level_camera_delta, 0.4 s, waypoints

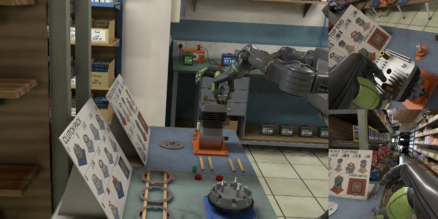R 216 397 1910, -48 62 -62, -85 -49 18, 47, tips 15 16 124, 21 78 126, 4 78 126, -13 78 122, -28 80 109. L 253 388 1564, 1 100 0, 87 -1 -49, 10, tips 15 -29 124, 15 -65 125, 6 -44 74, -10 -40 66, -21 -39 60. Base. Camera 611, 1 27 96, 100 -5 0

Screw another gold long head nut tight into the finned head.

R500500500500500500501t500500500i500500500m500500500r500500500l500500500 L500501499499460500495t500496501i500503501m500500500r500500500l500500500 B500500500
